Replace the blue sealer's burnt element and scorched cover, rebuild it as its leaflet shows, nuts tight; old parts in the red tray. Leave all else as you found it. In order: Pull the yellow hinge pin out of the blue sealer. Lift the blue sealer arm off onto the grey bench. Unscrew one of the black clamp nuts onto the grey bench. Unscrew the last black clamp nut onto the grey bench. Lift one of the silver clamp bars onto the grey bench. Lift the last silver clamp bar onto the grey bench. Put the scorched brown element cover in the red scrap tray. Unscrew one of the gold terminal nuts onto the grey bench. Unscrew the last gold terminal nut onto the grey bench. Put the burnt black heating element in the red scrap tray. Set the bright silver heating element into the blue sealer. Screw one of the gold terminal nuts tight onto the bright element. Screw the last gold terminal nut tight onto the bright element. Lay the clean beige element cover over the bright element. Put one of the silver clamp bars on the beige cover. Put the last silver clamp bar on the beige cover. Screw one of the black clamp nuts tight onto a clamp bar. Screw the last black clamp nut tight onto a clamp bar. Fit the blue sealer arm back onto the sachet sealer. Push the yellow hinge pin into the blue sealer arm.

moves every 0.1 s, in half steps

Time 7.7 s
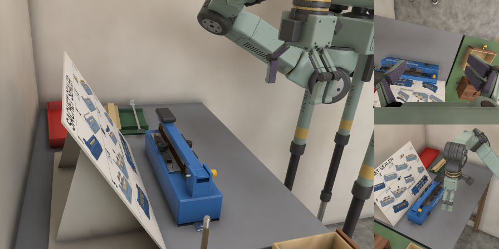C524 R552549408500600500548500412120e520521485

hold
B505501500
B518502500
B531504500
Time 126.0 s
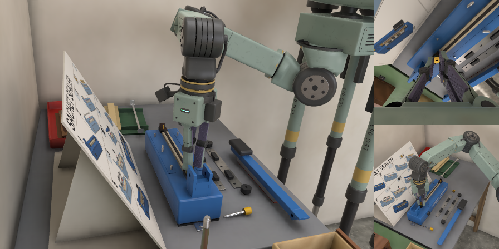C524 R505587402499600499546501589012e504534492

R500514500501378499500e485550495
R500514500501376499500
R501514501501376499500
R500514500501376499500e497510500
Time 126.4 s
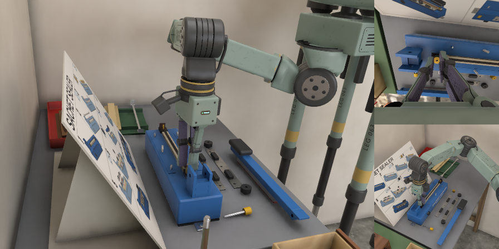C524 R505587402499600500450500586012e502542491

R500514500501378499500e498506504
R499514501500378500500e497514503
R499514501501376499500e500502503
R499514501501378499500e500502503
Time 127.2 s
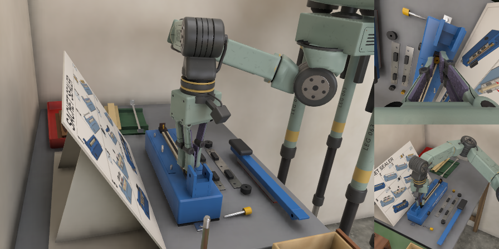C524 R505587402500600499426499433012e502542491

R500514500501378499500e500500500
R500514500501376499500
R500514500501376499500e499506501
R500514500500376500500e500502503
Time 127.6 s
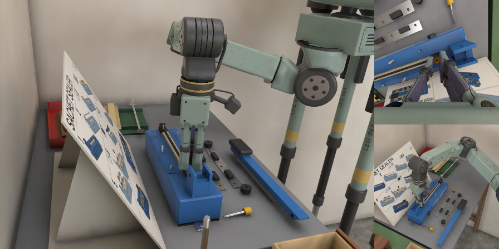C524 R505587402500600500507500400012e502542491

R500514500500380500500e496518498
R500514500501378499500e499506501
R500514500501376499500e500500500
R500514500501398499500e497512500
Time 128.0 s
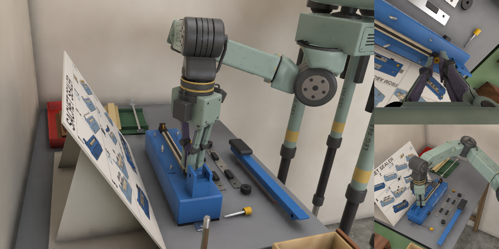C524 R505587402499600500574500433012e502542491

R500514500500440497500e496518498
R500514500501480499500e497512500
R500514500500496500500e500502503
Re500504503
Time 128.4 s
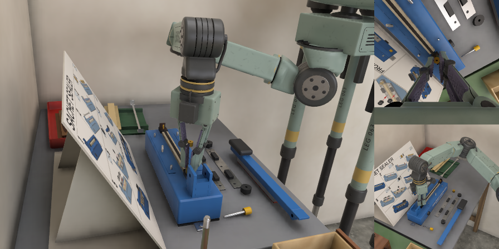C524 R505587402499600500594500465012e502543491

hold
R500510500
R500502500
R500496500501518499500
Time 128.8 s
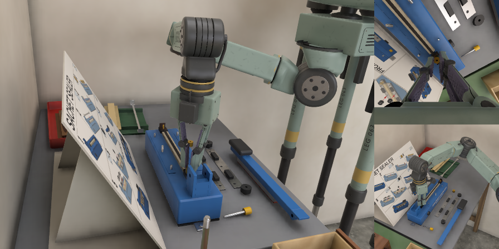C524 R505587402500600500594500465012e502543491

R500496500501564499500
R500498500500604500500
R500500500500618500500
R500498500500620500500
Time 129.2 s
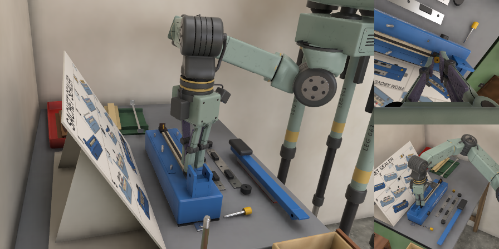C524 R505586402500600500554500416012e503538491

R500500500500620500500
R500500500500622500500
R500500500500620500500e506486503
R500500500500618500500
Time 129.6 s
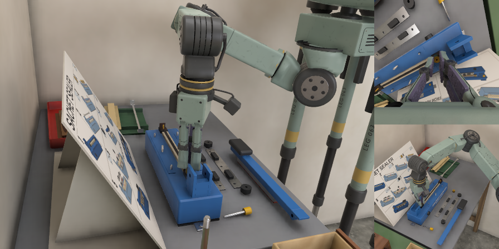C524 R505586402500600500468500405012e505532492

R500502500500620500500e500500503
R500500500501622501500e500498500
R500500500500622500500e496508498
R500500500500620500500e499502501
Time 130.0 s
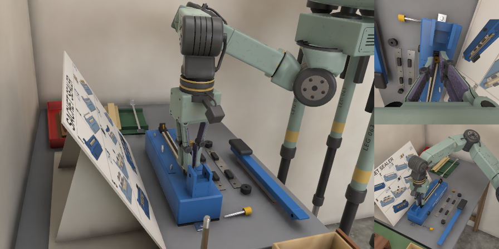C524 R505586402500600500407500464012e505531492

R500500500500622500500e501498501
R500500500500620500500e501498499
R500500500500624500500e499504499
R500500500500622500500e499504501
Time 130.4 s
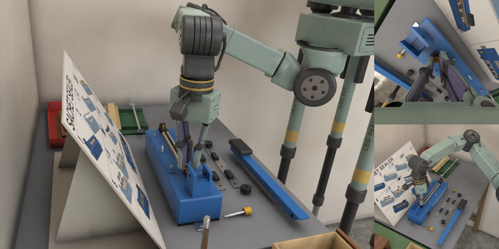C524 R505586402500600500415500552012e505531492

R500500500500618500500e503492500
R500500500501620501500e500500500
R500500500501622501500e501496499
R500502500500622500500e497508500
